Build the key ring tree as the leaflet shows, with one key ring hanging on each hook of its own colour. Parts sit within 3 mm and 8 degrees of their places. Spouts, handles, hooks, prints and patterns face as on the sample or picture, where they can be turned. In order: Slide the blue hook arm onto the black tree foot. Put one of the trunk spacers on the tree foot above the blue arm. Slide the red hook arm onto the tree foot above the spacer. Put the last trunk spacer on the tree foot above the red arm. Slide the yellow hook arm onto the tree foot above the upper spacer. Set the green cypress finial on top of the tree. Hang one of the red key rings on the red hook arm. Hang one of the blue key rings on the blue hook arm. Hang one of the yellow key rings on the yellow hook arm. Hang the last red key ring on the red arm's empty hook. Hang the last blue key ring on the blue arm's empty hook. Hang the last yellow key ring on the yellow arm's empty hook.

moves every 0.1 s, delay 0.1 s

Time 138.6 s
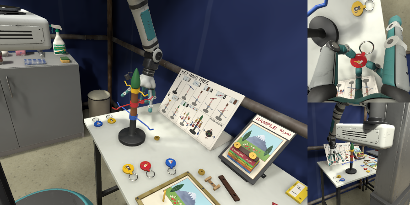C527 R495610457482597481556526579037t500475632i600467640m515522631r484522631l410471645e461464433

R526475489501476511500
R526476486501477512500
R525477483502477512500
R524481480503477513500
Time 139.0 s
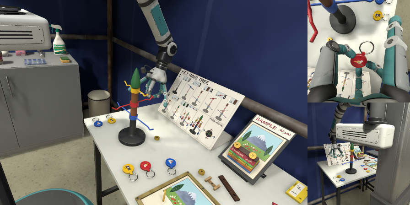C527 R506599453474593474518531593037t500475632i600467640m515522631r484522631l410471645e465466429

R523484477503479513500
R518489477503483512500
R510495480502488509500
R504499486501493506500
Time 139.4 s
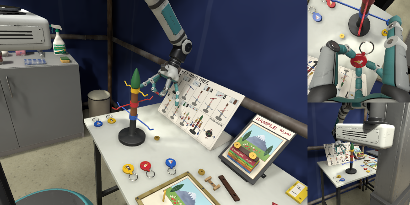C527 R515592445466589469486528595037t500475632i600468640m515522631r484522631l410471645e470471423

hold
R499500498500499500500
hold
hold
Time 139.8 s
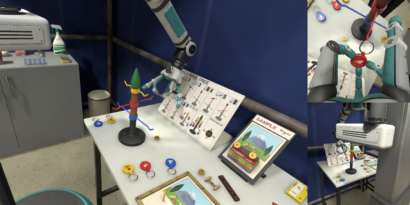C527 R517592440463587467475525594037t500475632i600468640m515522631r484522631l410471645e471473422

R495503495500499500500
R490508491500498499500
R488510490501499499500
R488509490
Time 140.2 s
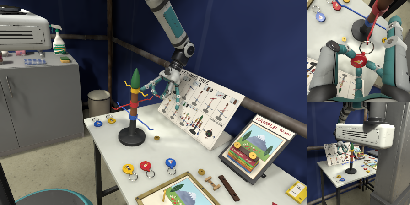C527 R515594438464587466473525593037t500475632i600468640m515522631r484522631l410471645e471471422

R490505491
R492502492
R495500495
hold
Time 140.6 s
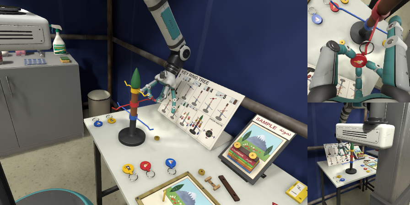C527 R511597434464587467473524593037t500475632i600468640m515522631r484522631l410471645e471469421

hold
Rt500506496m497495497r504495497
Rt500502499m499498499r501498499
Rt500499500m500501500r499500500
Rr500501500
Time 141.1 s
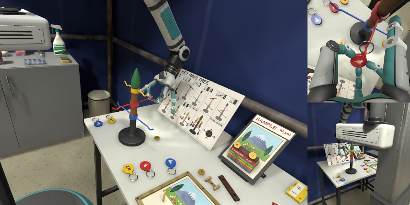C527 R510597434464587467473524593038t500474632i600468640m516522632r484522632l410471645e471468421

Rt500499500m500501500r500501500
Rm501501500r500501500
Rt500497499m502502500r498502500
Rt500496500m502503502r497503502
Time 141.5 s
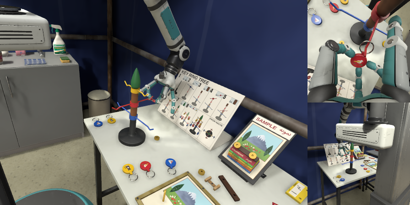C527 R510597434464587467473524593041t500472632i600468640m517523632r483524632l410471645e471468421

Rt500496501i503499498m502502501r498502501l495498497
Rt500498502i507498495l487495492
R500498500i506498495m501501500r500501500l487495492
R504493503t500499501l487496491
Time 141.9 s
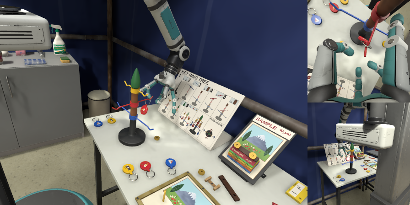C527 R510597434464587467473524593048t500468633i603467638m518526633r481526633l405469642e471468421

R506488509500499500500i504499497l490497492
R501492521501496499500i505498496l492497493
R493501532502493498500l495498496
R481511541503490497500i504499496m500500501l497499498
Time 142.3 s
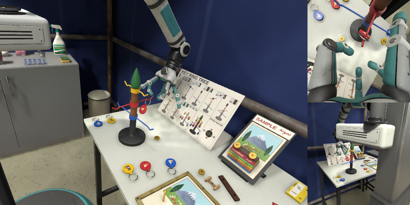C527 R512594441466588467470523592049t500467634i607465634m519526633r481526633l390464631e470468423

R471518545505489496500i504499496l498500498
R464521543507488495500l499500499
R461520540508487495500i505498495
R457518536509487495500
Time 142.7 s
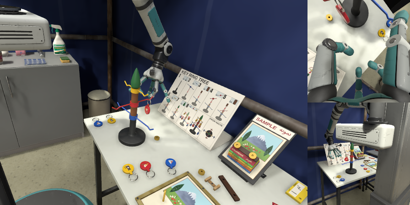C527 R501601458476592468457520588049t500467634i608465634m519526634r481526633l388464630e462469434

R454517531510488494500
R451517522511489494500i502499498
R448517513512490495500i502499498
R448516500512491496500
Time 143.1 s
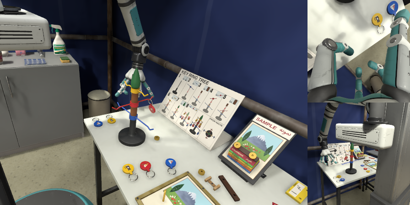C527 R478611473491597480441511580049t500467634i608465633m519526634r481526633l387463629e451464444

R450515486511493496500i504499496
R455515472510496496500
R460515462508498497500
R468516453506501498500
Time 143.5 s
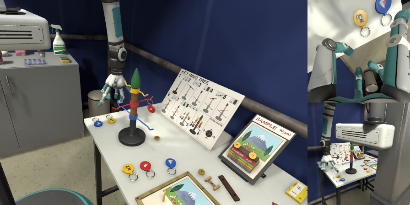C527 R457618466498600494434503575049t500467634i608465633m519526634r481526633l387463629e443457447

R475516449504504499500
R481516447502506499500
R486516448501507499500
R492513458500507500500
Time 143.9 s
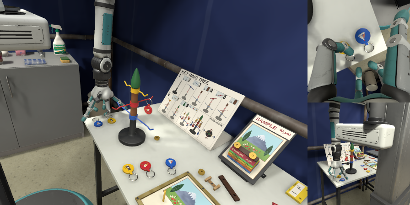C527 R447626444500600500439500579049t500467634i608465633m519526634r481526633l387463629e447460446

R496510471500506500500
R498506486
R499501496500501500500
R500499499
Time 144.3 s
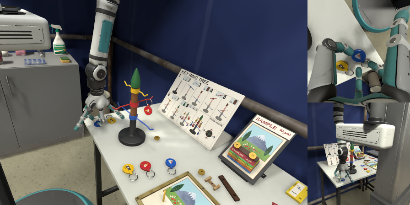C527 R445629434500600500445500583049t500467634i608465633m519526634r481526633l387463629e453466442

hold
hold
hold
hold
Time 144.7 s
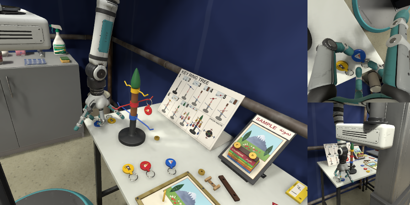C527 R445629434500600500445500583049t500467634i608465633m519526634r481526633l387463629e453466442

R501500499
hold
hold
hold
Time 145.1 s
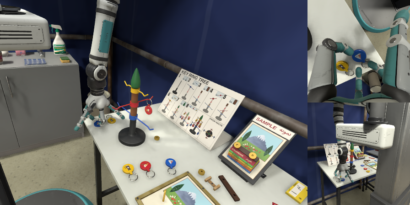C527 R445630434500600500445500583049t500467634i608465633m519526634r481526633l387463629e454466442

hold
hold
hold
hold
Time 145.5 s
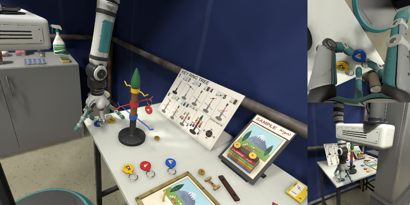C527 R445630434500600500445500583049t500467634i608465633m519526634r481526633l387463629e454466442

hold
R500507499
R499514499
R499514498
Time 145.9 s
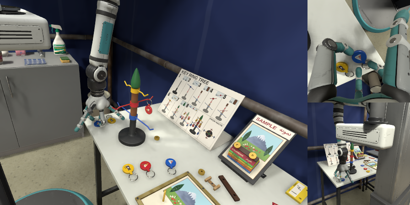C527 R445632434500600500445500583049t500467634i608465633m519526634r481526633l387463629e454467442

R500511499t500502499i505499496m500499499r501498500
R500506499t500505499m498497499r503496500
Rm497496500r503496500
Rr503496500
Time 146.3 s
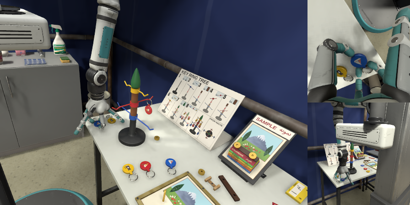C527 R445635434500600500445500583044t500471632i611464631m518525632r483524632l387463629e454472443

Rm497497501r503496501
Rt500496501m500500501r500500501
Rt500500499i500499500m498498499r501498499l502501502
Rt500504497i497501503m497496497r503496497l504501504
R500501498t500507497i494502505m496494497r504495497l506502505
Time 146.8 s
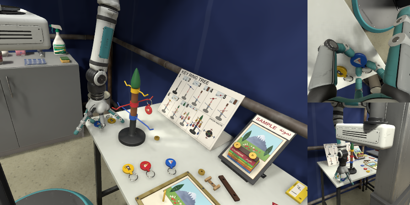C527 R445635434500600500445500583039t500471631i611464631m516522631r484521631l388464630e454472443

R500496498i493502506m496495497l506502505
R499491498500501500500t500508497i494502505m495494498r504494498l506502505
R498486500500504499500t500508496i494502505r505494497l506502505
R498484503500508498500m495493497r505493497l506502504
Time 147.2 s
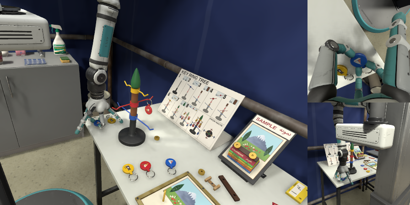C527 R445633433500600500446500584037t500473631i604466637m515521632r485520632l395466635e454470443

R495487510501515494500r505493496l506502504
R491490516502521491500l507502504
R489491519503523489500i499500501l507502504
R489490519505524487500l507502504
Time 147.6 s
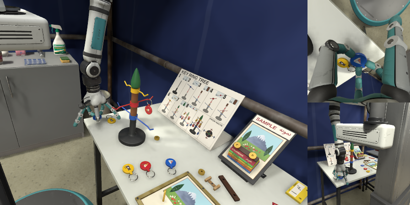C527 R443628439511599501469503595036t500473632i601467639m515521632r485520632l402468640e446465448

R490490519506524486500l506502503
R491491518507523486500m496493495l505502503
R492491516508523486500
R494491514509523486500
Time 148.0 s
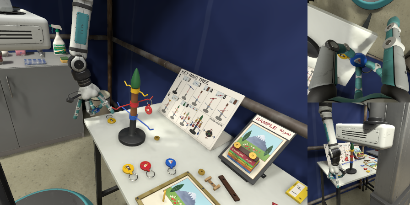C527 R439624448532595502505496600036t500473632i599468641m515520632r485520632l409471644e426463459

R496491512510523486500
R498491510510523486500
R500492508511523487500
R501492506512523487500
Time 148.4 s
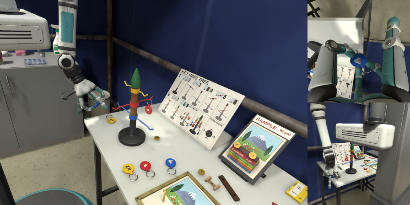C527 R438620453550587501534479592036t500472632i599468641m515520632r485520632l410471645e409465464

R503492505512523487500
R504493502512523488500
R506493501512523488500
R508493500512524488500
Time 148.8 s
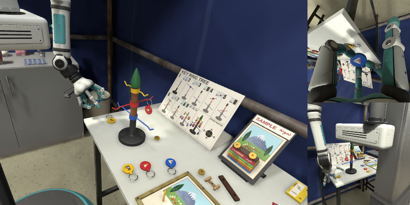C527 R439617455565576496557455569036t500472632i599468641m515520632r485520632l410471645e399468466

R509494498511524489500
R511494496511524490500
R513494495511525490500
R514494494511525490500
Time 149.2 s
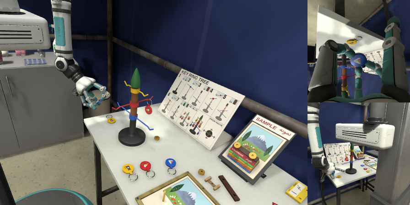C527 R444614455573566482567435536036t500472632i599468641m515520632r485520632l410471645e398471466

R514495493510525490500
R516495492510526491500
R518495491509526491500
R519496490509526491500
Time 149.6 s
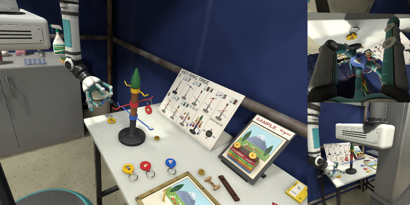C527 R451611451570559461562422493036t500472632i599468641m515520632r485520632l410471645e405473466

R520497488508526492500
R520498488507524493500
R517500489505519495500m496492496r504493495
R513501490503513496500
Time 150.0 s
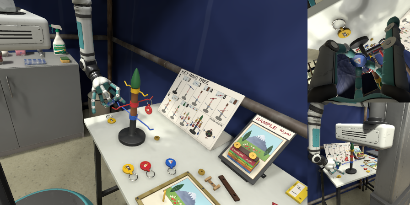C527 R460611446559557443544418463036t500472632i599468641m515520632r485520632l410471645e417474464

R507501494502507498500
hold
hold
R500499499
R501499498500499500500
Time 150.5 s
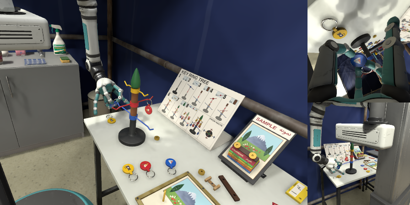C527 R462611444554557439538418457036t500472632i599468641m516520632r485520632l410471645e422475463

R504502494498497500500
R506506490497495500500
R507508488498496500500
R507508489500498500500
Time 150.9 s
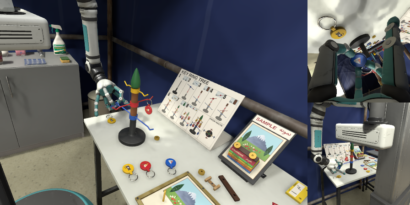C527 R464612442557556440540417461036t500472632i599468641m516520632r485520632l410471645e423477463

R506508492
R504507495
R501504497
hold
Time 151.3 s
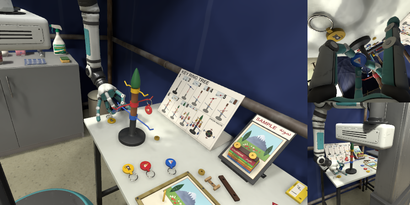C527 R467616439558556440541417462036t500472632i599468641m516520632r485520632l410471645e425481462

hold
hold
Rt500506497m497494496r503495497
Rt500502499i501500500m499498499r501498499
Rt500499500m500501500r500501500
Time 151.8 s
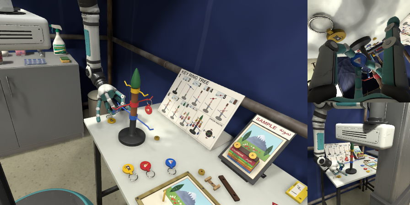C527 R467617439558556441541417462036t500472632i599468641m516520632r485520632l410471645e425481462

hold
Rt500500499m500501500r499501500
Rt500499500i499500501m501501500
Rt500497500i500500501m502502499r498502499
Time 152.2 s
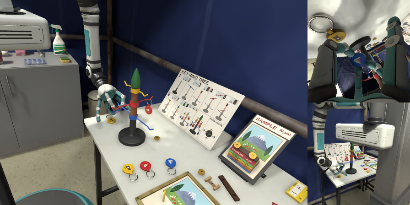C527 R467617439558556441541417462039t500470632i599468641m516521633r484521632l410471645e425481462

Rt500495502i504498497m503505501r497505501l492497496
Rt500497502i507498495l487496492
Rt500500501i505498496l487496492
R499499500i509497493r499502501l488496491
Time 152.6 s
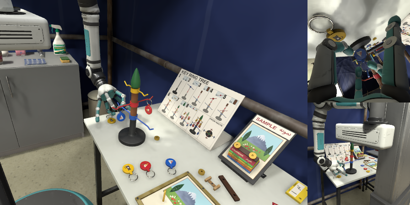C527 R467617439558556441541417462048t500466634i601467639m519525633r481525632l404469642e425481462

R495495504i508497493l489496491
R491489509500499500500t500502499i508498493m499499499r501499500l491497492
R486485515501493501500t500501500m499500500r501500500
R484484519502487503500t500505498i501500499m497496498r503496498l499500500
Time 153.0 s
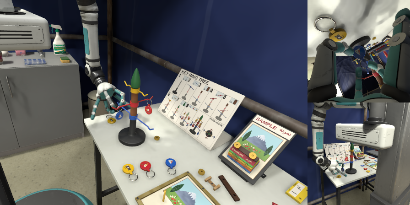C527 R465614441558556441541417462049t500468633i610464631m519526633r481526633l390464631e423479463

R488487517503481507500t500500499i501500499m499499499r500499499l499499499
R493493513504477510500t500502500m498498500r501498500
R497498509504476512500t500504498i498500501m497496498r503496498l502501502
R498500507505478514500t500499500i500500499m500499500r501500500l499500500
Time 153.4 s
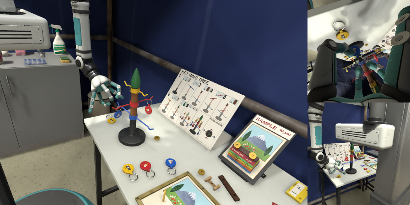C527 R460610449566562457555422470044t500470632i612464630m518524632r482524632l388463630e416468463

R499501506505480517500t500501500r500500501
R499502504505482518500t500499501i502499499m501501501
R499504502505484518500
R499505501504484518500
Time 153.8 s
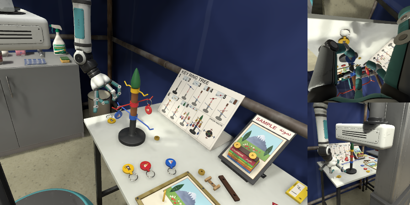C527 R459611454559579483578439487041t500471632i612464629m517523632r483523632l388464630e422459459

R499506501504485518500l498499498
R499507500503485518500
R499509498501484517500
R499511497500483515500i501500499
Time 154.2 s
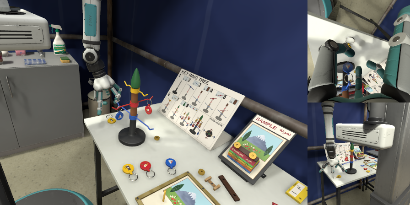C527 R457615455534594501594466508041t500471632i612463630m517523632r483523633l388463630e434454451

R499513497499482514500
R498514496498481513500
R497517494497480512500
R498519495496480510500
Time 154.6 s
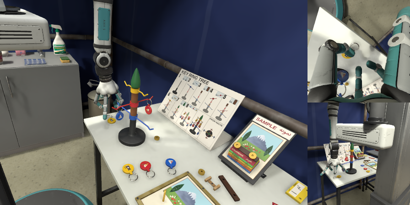C527 R456621454512599505593487534041t500471632i611464631m517523632r483523633l387463629e445457446

R499518495496484506500
R499515497497489504500
R499508498
hold
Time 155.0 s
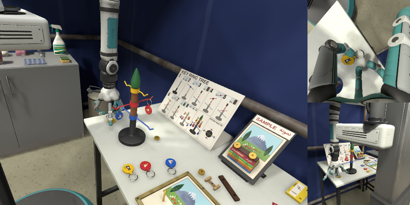C527 R455629452500600500583500556041t500471632i611464631m517523632r483523633l387463629e449465445

R500499499
hold
R500500499500499500500
hold
R500499499
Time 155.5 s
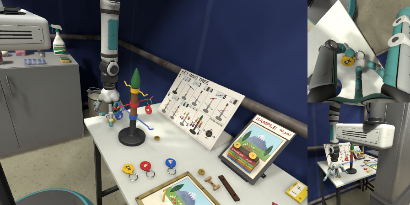C527 R455630452500600500582500557041t500471632i611464631m517523632r483523633l387463629e449465445

R500499499
R499502499
R499505500501501500500
R499509500
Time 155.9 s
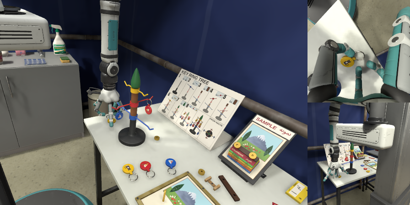C527 R455631452500600500582500557041t500471632i611464631m517523632r483523633l387463629e449466446

R499511499
R500510499
R500508499t500502500m499499500r501498499
R500504499t500505500m497496500r503496499
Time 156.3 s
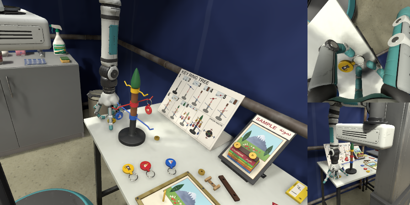C527 R454635452500600500582500557041t500471632i611464631m517523632r483523632l387463629e450470447

Rr503497501
Rt500504501r503497501
Rt500503501m498497501r503497501
Rt500503501m497497501r503497501
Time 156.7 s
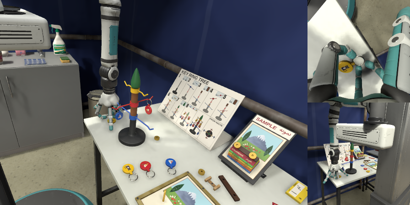C527 R455635452500600500582500557032t500477632i611464631m514519632r486519632l387463629e450471447

Rt500498501m497497501r500501501
R499503498m499499501
Rt500502499i501500499m499499499r502498499l501501501
Rt500503499i499500501l503501503
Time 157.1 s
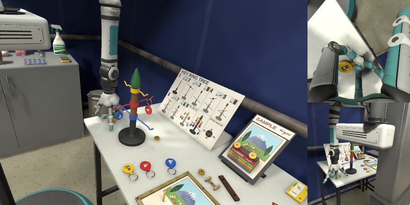C527 R455635453500600501582499557028t500477632i611464631m513517632r487518632l387463629e450471447

R499502498i498501502l504501504
R499497498i498501502l504501504
R499491498500501500500
R500482499500503500500t500503499i498500501m499498499r501497499
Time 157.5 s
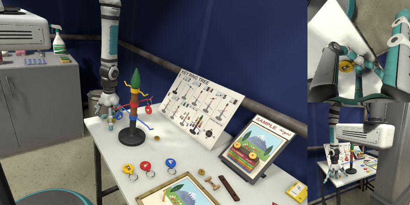C527 R454634452500600500582500557027t500479632i609465633m513517632r488517632l391464633e450471447

R500475499501507499500i498500502m498497498r502497498l502501501
R500471501503515497500t500504498i498501502r502496498l501501501
R501470502504522495500t500505497i495502504m497496498l501501501
R502470503505526494500i496501503r503496497l501500500
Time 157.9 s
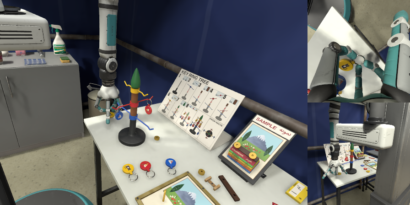C527 R455624453503600503591495541026t500479632i607465635m512517632r487517632l396466637e448461445

R502470503506528495500t500506496m497495497r504495496
R502470503506528495500i497501502l501500500
R503471502505528494500t500507496i496501503r504494496l499500499
R503472501505527494500t500508495i495502503m497494496r505494495l498500499
